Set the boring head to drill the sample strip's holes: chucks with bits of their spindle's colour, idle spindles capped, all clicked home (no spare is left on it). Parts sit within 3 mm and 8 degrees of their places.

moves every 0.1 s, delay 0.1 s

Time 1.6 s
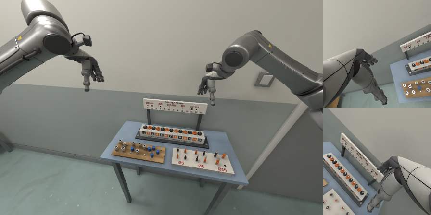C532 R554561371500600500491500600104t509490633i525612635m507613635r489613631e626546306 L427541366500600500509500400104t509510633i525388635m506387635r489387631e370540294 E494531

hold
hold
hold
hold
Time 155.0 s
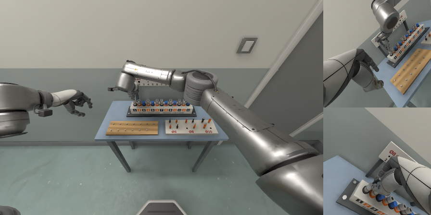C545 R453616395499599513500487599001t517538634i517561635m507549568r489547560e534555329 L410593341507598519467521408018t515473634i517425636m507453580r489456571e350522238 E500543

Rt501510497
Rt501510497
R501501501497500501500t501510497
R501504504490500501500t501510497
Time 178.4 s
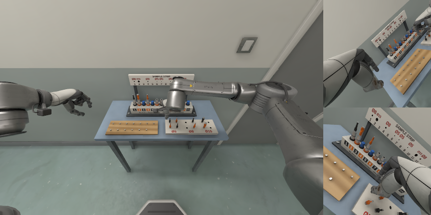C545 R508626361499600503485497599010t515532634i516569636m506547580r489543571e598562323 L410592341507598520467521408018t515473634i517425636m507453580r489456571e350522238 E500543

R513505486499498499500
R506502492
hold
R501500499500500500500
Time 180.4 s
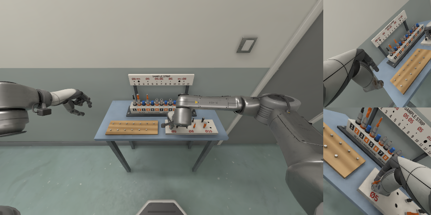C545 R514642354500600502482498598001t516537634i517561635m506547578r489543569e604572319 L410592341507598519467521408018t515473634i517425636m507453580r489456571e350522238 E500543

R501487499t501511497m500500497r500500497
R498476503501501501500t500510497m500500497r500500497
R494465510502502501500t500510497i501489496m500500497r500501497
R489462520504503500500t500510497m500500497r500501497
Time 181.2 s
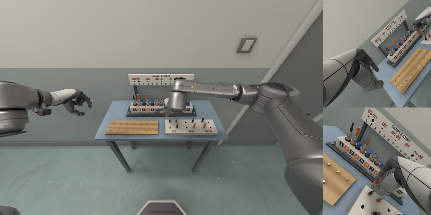C545 R507624368499599510489490599000t516538634i517561635m507548571r489545561e597562324 L410592341507598519467521408018t515473634i517425636m507453580r489456571e350522238 E500543

R478477542509505501500t500511497m500501498
R479479540509505501500t500511497
R482483535508504501500t500510497i501490497e474501507
R486489527506503501500t500510497e478503505
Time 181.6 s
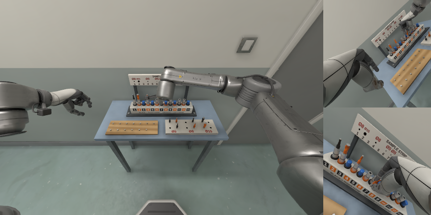C545 R497615386499598521496479598001t517538634i518561635m507549568r489547560e584558329 L410592341507598519467521408018t515473634i517425636m507453580r489456571e350522238 E500543

R492497517505503501500t500510497
R496500508t501510497
R500501502502501501500t501510497
Rt501510497
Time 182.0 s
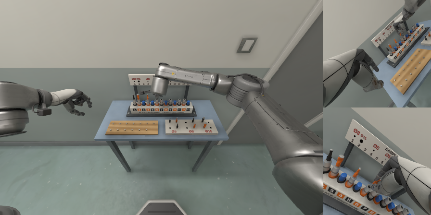C545 R493612395499596527500473596001t517538634i517561635m507549568r489547560e577559330 L410592341507598519467521408018t515473634i517425636m507453580r489456571e350522238 E500543

Rt500510497
R501499499t500510497
R500500499t500510497
R500502499500500499500t500510497
R500503498t500510497
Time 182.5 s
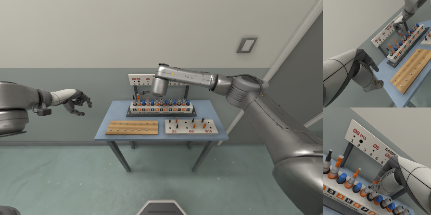C545 R493613395499596528500472596001t516538634i517561635m507549568r489547560e577560330 L410592341507598519467521408018t515473634i517425636m507453580r489456571e350522238 E500543

R500502498t500510497
R501502497t500510497
R502501496t500510497
R502501499496500500500t500510497
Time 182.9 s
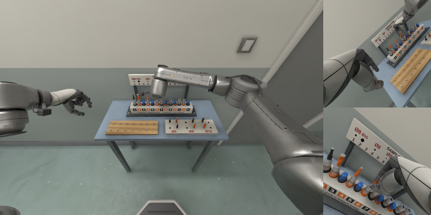C545 R492614394500596528500472596001t516538634i517561635m507549568r489547560e577560330 L410592341507598519467521408018t515473634i517425636m507453580r489456571e350522238 E500543

R501501504489500499500t500510497
R500500506487500500500t500510497
Rt500510497
R501498500498500500500t500510497
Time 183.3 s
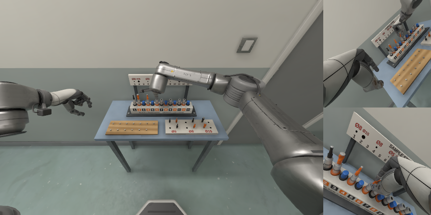C545 R492615395500599516500484599001t516538634i517561635m507549568r489547560e575559331 L410592341507598520467521408018t515473634i517425636m507453580r489456571e350522238 E500543

Rt500510497
Rt500510497
R501501501497500500500t500510497
R501505504490500500500t500510497
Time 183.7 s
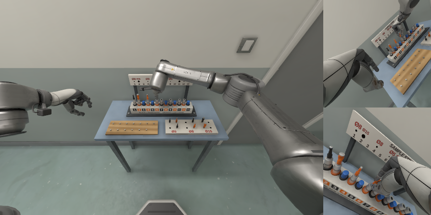C545 R492615396501599514500486599001t516538634i517561635m507549568r489547560e574559331 L410592341507598520467521408018t515473634i517425636m507453580r489456571e350522238 E500543

R501507505489500500500t500510497
R501507502494500501500t500510497
R502506500t500505498i501495498
R502503499t500501500i500501500
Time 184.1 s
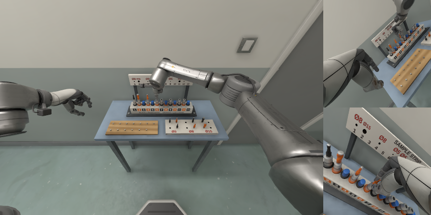C545 R492618397500600502500498600001t516538634i517561635m507549568r489547560e572560331 L410592341507598519467521408018t515473634i517425636m507453580r489456571e350522238 E500543

R502502499500500500500t500499500
R501502499
Rt500499500i500501500
Rt500499500
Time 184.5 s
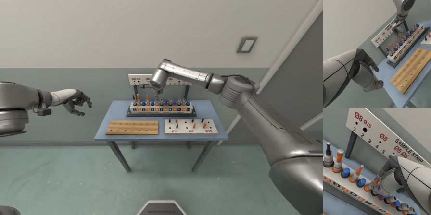C545 R492619397500600502500498600004t516536634i517563635m507549568r489547560e571561331 L410592341507598520467521408018t515473634i517425636m507453580r489456571e350522238 E500543

Rt499496500i499505500m500500501
Rt499495500i499506500m500501504r500498505
Rt499497500m500498507r500497507
Rm500496506r500497507
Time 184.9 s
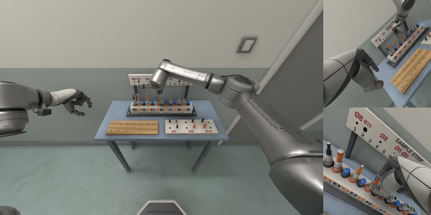C545 R492619397500600502500498600009t516533634i517567635m507549570r489546561e572561331 L410592341507598520467521408018t515473634i517425636m507453580r489456571e350522238 E500543

R501495499t500501500m500499506r500499506
R501487499m500500505
R502475497m500501504
R503461495r500500501
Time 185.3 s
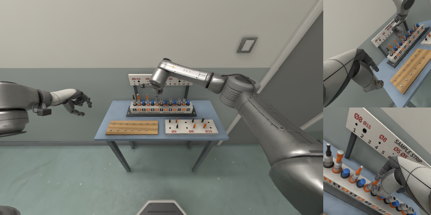C545 R492617397500600502500498600010t516532634i517569636m507547578r489543570e572560331 L410592341507598519467521408018t515473634i517425636m507453580r489456571e350522238 E500543

R510467486
R520488472e524496496
R527513463e534512492
R528526462
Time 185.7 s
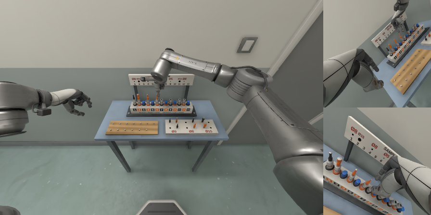C545 R496606391500600503500497600010t516532634i517569636m507547580r489543571e579553331 L410592341507598520467521408018t515473634i517425636m507453580r489456571e350521238 E500543

R526531463
R525535463
R523531466
R521527470
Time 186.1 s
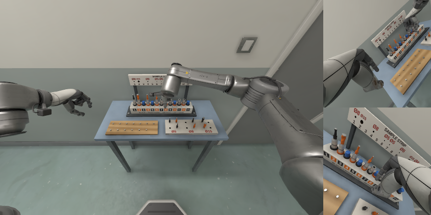C545 R507619376500600503500497600010t516532634i517569636m507547580r489543571e592560326 L410592341507598519467521408018t515473634i517425636m507453580r489456571e350522238 E500543

R516520477
R511514484
R506507491
hold
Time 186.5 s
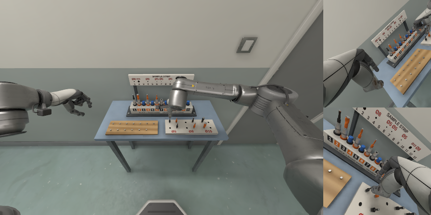C545 R513628366500600502500498600010t516532634i517569636m507547580r489543571e599565323 L410592341507598519467521408018t515473634i517425636m507453580r489456571e349522238 E500543

R501500498
hold
hold
R501508499
R501517499
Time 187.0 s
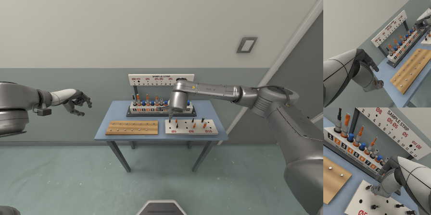C545 R514629365500600502500498600010t516532634i517569636m507547580r489543571e599565322 L410592341507598519467521408018t515473634i517425636m507453580r489456571e350522238 E500543

R501525499
R501528499t500501500i500498500
R501523499t501504500i501495500
R501513499
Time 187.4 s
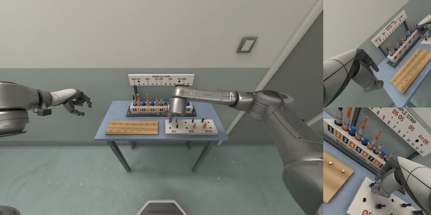C545 R514638365500600502500498600009t516533634i517569636m507547580r489543571e599571322 L410592341507598519467521408018t515473634i517425636m507453580r489456571e350522238 E500543

R501506499t500504500i500495500
Rt501504500i500495500
R501499499
Rt500501500i500497499
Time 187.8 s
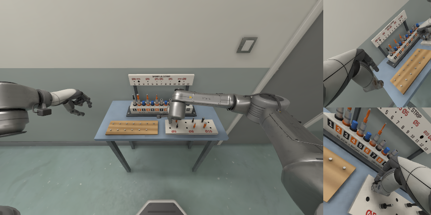C545 R514642365500600502500498600002t516537634i517563636m507547580r489543571e598573321 L410592341507598520467521408018t515473634i517425636m507453580r489456571e350522238 E500543

Rt500505498i501493497m500500499r500500499
Rt501510497i502490496m500500496r500500497
Rt501511496i502490496
R501498499t501512496m500500497r500500497
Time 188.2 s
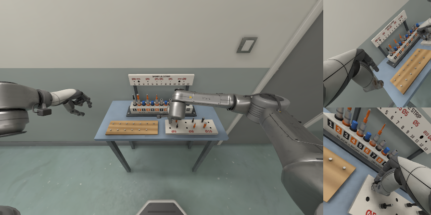C545 R514642365500600502500498600001t516537634i517561635m507547578r489543570e598573321 L410592341507598519467521408018t515473634i517425636m507453580r489456571e350522238 E500543

R501491499t501511497m500500497r500500497
R500481500t501510497i501490497m500500497r500500497
R497468506502500500500t501510497m500500497r500500497
R494459513504500500500t501510497m500500497r500501497e495482506
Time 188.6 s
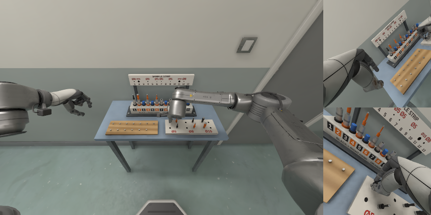C545 R514639365500600502500498600000t517538634i518562635m507547574r489543566e599571322 L410592341507598519467521408018t515473634i517425636m507453580r489456571e350522238 E500543

R489459525507500500500
R484464534509500500500t501510497m500500497r500501497
R481467539510500500500
R482468539511500501500t501510497m500501497r500501498
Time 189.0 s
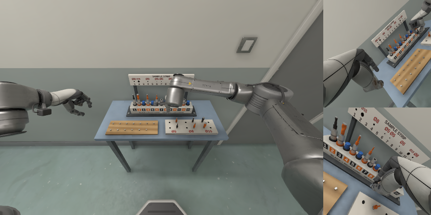C545 R509623376500599511500489599000t517538634i517561635m507547571r489545562e594563325 L410592341507598520467521408018t515473634i517425636m507453580r489456571e350522238 E500543

R484474535510500501500t501510497r500502499
R486480530509500500500t501510497
R491492520507500500500t501510497
R496502510t501510497
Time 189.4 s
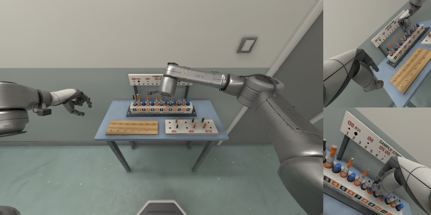C545 R502612392500597524500476597001t517538634i517561635m507549568r489546560e586558328 L410592341507598519467521408018t515473634i517425636m507453580r489456571e350522238 E500543

R499505503502500501500t501510497
R501502500t501510497
R501500499501500500500t501510497
Rt501511497
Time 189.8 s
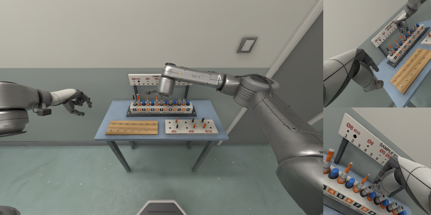C545 R500613395500596527500473596001t517538634i517561635m507549568r489547560e584559329 L410592341507598519467521408018t515473634i517425636m507453580r489456571e350522238 E500543

Rt501511497
R501501499501500500500t501510497
R500503498501500499500t501510497
R500504498t501510496
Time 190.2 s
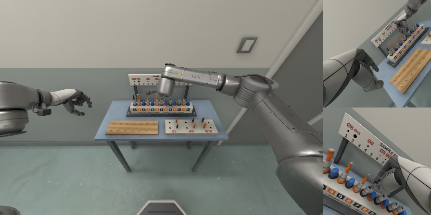C545 R500613395500596528500472596001t517538634i517562635m507549568r489547560e584559329 L410592341507598519467521408018t515473634i517425636m507453580r489456571e350522238 E500543

R501502498t501510496
R501501497t501510497
R501501497499500500500t501510497
R501501501492500500500t501510497
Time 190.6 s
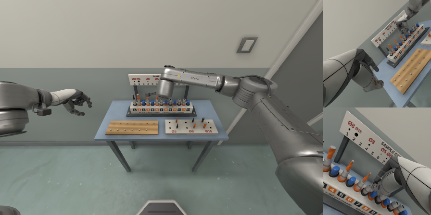C545 R500614395501596528500472596000t517538633i517562635m507549568r489547560e583560329 L410592341507598519467521408018t515473634i517425636m507453580r489456571e350522238 E500543

R501501505486500500500t501510497
R501499504489500500500t501510497
R501499501t501510497
Rt501510497
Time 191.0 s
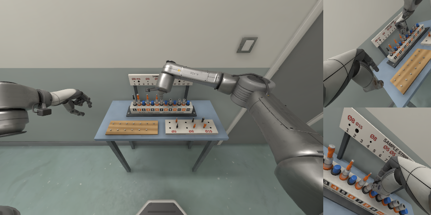C545 R500615395502599515500485599001t517538634i517562635m507549568r489547560e581559330 L410592341507598519467521408018t515473634i517425636m507453580r489456571e350522238 E500543

Rt501510497
R502499499499500500500t501510497
R501503503494500500500t501510497
R501507505489500500500t501510497
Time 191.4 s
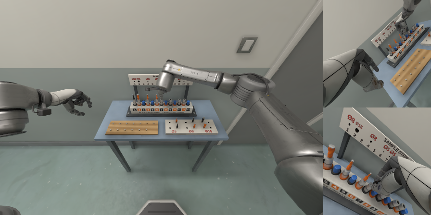C545 R500615395501599514500486599001t517538634i517562635m507549568r489547560e581558330 L410592341507598520467521408018t515473634i517425636m507453580r489456571e350522238 E500543

R501508503491500501500t501510497
R501506500496500501500t500508498i501492497
R501504499t500503499i500497499
Rt500499500i500501500
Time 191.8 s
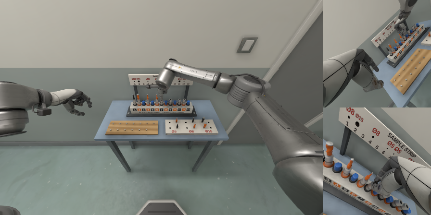C545 R500619396501600502500498600001t517538634i517561635m507549568r489547560e579560330 L410592341507598519467521408018t515473634i517425636m507453580r489456571e350522238 E500543

R501502499
Rt500499500i500501500
Rt500499500i500501500
Rt499497500i499503500
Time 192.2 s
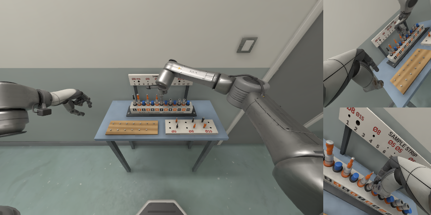C545 R500619397501600502500498600003t516536634i517563635m507549568r489547560e578560330 L410592341507598519467521408018t515473634i517425636m507453580r489456571e350522238 E500543

Rt499496500i499504500
Ri499505500m500500502r500499502
Rt500499500m500498504r500499505
R501498499m500499508r500499506
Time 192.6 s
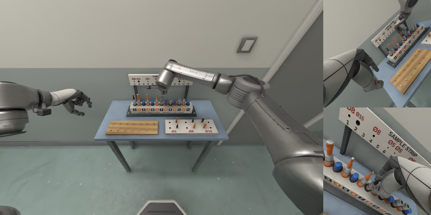C545 R500619397501600502500498600009t516533634i517567635m507548568r489546561e578560330 L410592341507598520467521408018t515473634i517425636m507453580r489456571e350522238 E500543

R501492499m500499505r500499506e499502500
R502483498r500499505
R504472494t500499500m500500502r500498504
R507464489r500499503
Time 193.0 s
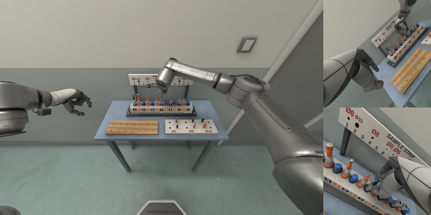C545 R500616396501600502500498600009t516533634i516569636m507547575r489545568e579560330 L410592341507598519467521408018t515473634i517425636m507453580r489456571e350521238 E500543

R515476476500498500500m500500502
R522495463499495500500m499500502
R526512458499494500500m499500502
R526520458499495500500m500500502
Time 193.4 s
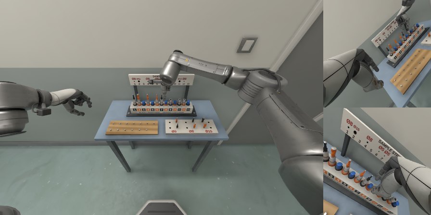C545 R506607387501600503496497600010t515532634i516569636m507547577r489544571e589554328 L410592341507598520467521408018t515473634i517425636m507453580r489456571e350521238 E500543

R525524458499496500500m500500502
R524524459499495500500
R524524459498495500500m500501501e532515482
R524524460498496500500
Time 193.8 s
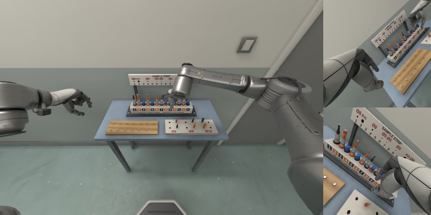C545 R515616371500600503489497599010t515532634i516569636m507546579r489544571e603558321 L410592341507598519467521408018t515473634i517425636m507453580r489456571e350522238 E500543

R521522465499496500500
R517519472499497500500
R511515482499498500500
R506510490
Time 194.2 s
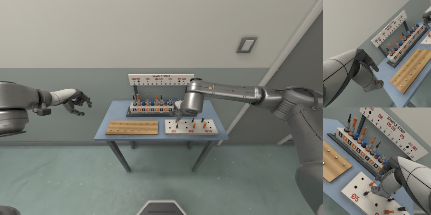C545 R523625357500600503484497599010t515532634i516569636m507547580r489544571e614563314 L409592341507598520467521408018t515473634i517425636m507453580r489456571e349522238 E500543

R503505495
hold
R501500499
hold
hold
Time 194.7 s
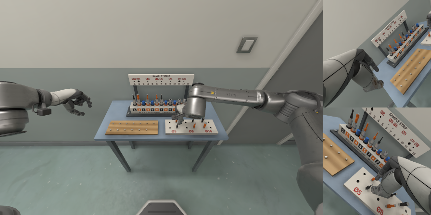C545 R525628354500600502483498599010t515532634i516569636m507547580r489544571e615564313 L410592341507598519467521408018t515473634i517425636m507453580r489456571e350522238 E500543

hold
R500508499500499500500
R500517499
R501525499
R501528499i500498500
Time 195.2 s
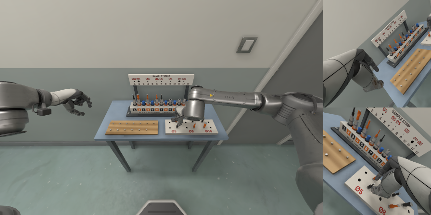C545 R525633354500600502482498598010t515532634i516569636m507547580r489544571e615566313 L410592341507598519467521408018t515473634i517425636m507453580r489456571e350522238 E500543

R501522499t501504500i501495500
R501514499i501495500
R501505499i501494500
R501501499t500503501
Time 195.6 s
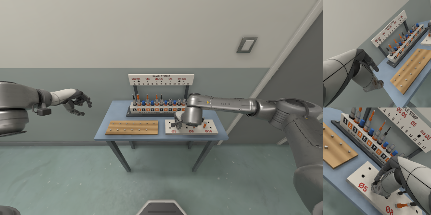C545 R525642354500600502482498598005t516535634i517565636m507547580r489544571e614572312 L410592341507598519467521408018t515473634i517425636m507453580r489456571e350522238 E500543

Rt500503501i500497500
Rt501504500
Rt500503499i500495499
Rt500506497i501491497m500500498r500500498
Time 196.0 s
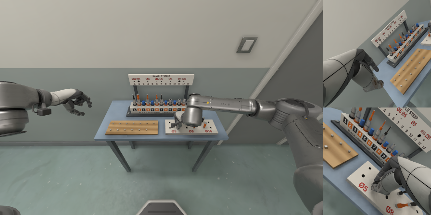C545 R525642354500600502482498598002t516537635i517563636m507547580r489544571e614572312 L410592341507598519467521408018t515473634i517425636m507453580r489456571e350522238 E500543

Rt501510496i503487495m500500496r500500497
R501495499t501511496r500500497
R501488499t501512496i502489496m500500497r500500497
R500476501t501512497m500500497r500500497
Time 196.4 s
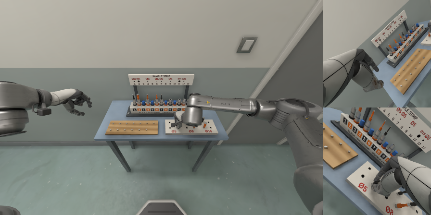C545 R525641354500600502482498598000t516537634i519560635m507547576r489544568e614572312 L410592341507598519467521408018t515473634i517425636m507453580r489456571e350522238 E500543

R499463505t501511497m500500497r500500497
R497458515502502500500t501511497m500500497r500500497
R494462528506504501500t501511496m500500497r500501497
R492470538508506501500t501511496m500500497r500501497
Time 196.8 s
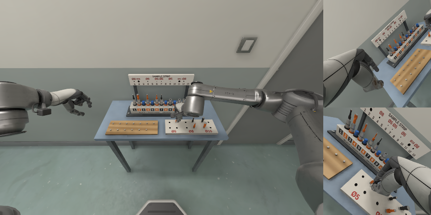C545 R524626359500600504484496599000t516537634i518560635m507548573r489544564e614564314 L409592341507598520467521408018t515473634i517425636m507453580r489456571e349522238 E500543

R491477544509506501500t501511496m500500497r500501497
R490480546509506500500t501511497m500500497r500501498
R490481546510506500500
R491483542509505501500t501511497m500501498r500502499
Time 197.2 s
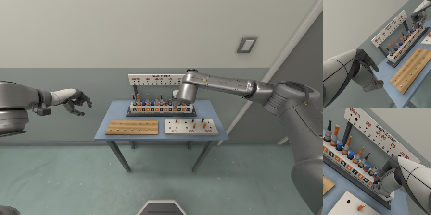C545 R520617378500599516493484598000t516537634i518560635m507548569r489545561e607560319 L410592341507598519467521408018t515473634i517425636m507453580r489456571e350522238 E500543

R492486537508504501500
R495492528507504501500
R497497518505503500500
R499501508504502500500
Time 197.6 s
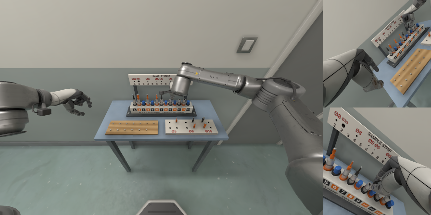C545 R517612393500597525499475597001t516537634i518560635m507549567r489547560e599559323 L410592341507598519467521408018t515473634i517425636m507453580r489456571e350522238 E500543

R500501502
hold
hold
hold
R501501499
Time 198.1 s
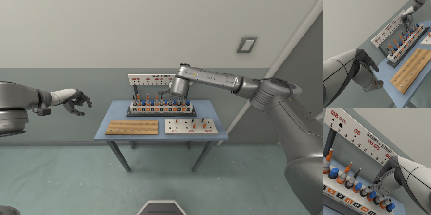C545 R516612395501596528500472596001t516537634i518560635m507549567r489547560e598560324 L410592341507598520467521408018t515473634i517425636m507453580r489456571e350522238 E500543

R501503500
R501503499
R501502498
R501501497
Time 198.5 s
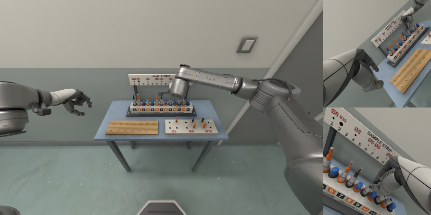C545 R516614395501596528500472596001t516537634i518560635m507549567r489547560e597560324 L410592341507598519467521408018t515473634i517425636m507453580r489456571e350522238 E500543

R501501497499500500500
R501501501493500499500
R501501506487500500500
R500500505489500500500
